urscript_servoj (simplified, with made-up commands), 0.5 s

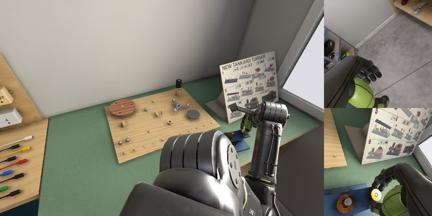R joints -31 8 110 114 32 -90 3, -129 -632 84, 1 -1 -100, -6 -100 1, 26, tips 13 26 124, 25 66 125, 5 68 126, -10 43 56, -22 41 51. L joints -47 59 92 132 68 -109 41, 221 533 284, 1 0 -100, -71 -71 -1, 41, tips 15 -19 124, 21 -75 125, 4 -75 125, -13 -75 121, -28 -76 109. Torso joints 466. Base. Head -70 40. Camera 46 -79 594, 26 -72 -64, -94 -34 0
right: servoj([-0.5470, 0.1434, 1.9220, 1.9908, 0.5654, -1.5714, 0.0580])
right: rq_move(187)
right: set_thumb([0.013, 0.026, 0.124])
right: set_index([0.025, 0.066, 0.125])
right: set_middle([0.005, 0.068, 0.126])
right: set_ring([-0.010, 0.043, 0.056])
right: set_little([-0.022, 0.041, 0.051])
left: servoj([-0.8285, 1.0233, 1.6142, 2.2961, 1.1821, -1.8989, 0.7165])
left: rq_move(147)
left: set_thumb([0.015, -0.019, 0.124])
left: set_index([0.021, -0.075, 0.125])
left: set_middle([0.004, -0.075, 0.125])
left: set_ring([-0.013, -0.075, 0.121])
left: set_little([-0.028, -0.076, 0.109])
set_torso([0.466])
set_base([0.000, 0.000, 0.0000])
set_head([-1.2199, 0.6979])

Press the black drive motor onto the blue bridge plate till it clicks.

right: servoj([-0.5489, 0.1450, 1.9246, 1.9919, 0.5665, -1.5754, 0.0598])
right: rq_move(166)
right: set_thumb([0.015, 0.022, 0.124])
right: set_index([0.024, 0.071, 0.125])
right: set_middle([0.006, 0.071, 0.125])
right: set_ring([-0.010, 0.041, 0.063])
right: set_little([-0.021, 0.040, 0.057])
left: rq_move(148)
left: set_ring([-0.012, -0.075, 0.121])
left: set_little([-0.028, -0.077, 0.109])
